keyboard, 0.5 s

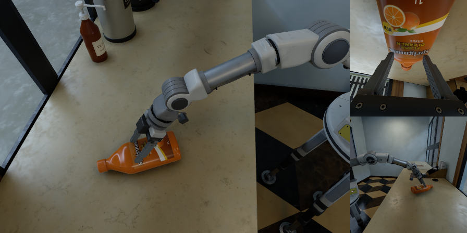R -137 641 326, -52 84 -16, 29 0 -96, 60. Camera 718, -3 82 57, 100 3 0

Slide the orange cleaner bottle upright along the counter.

> f10
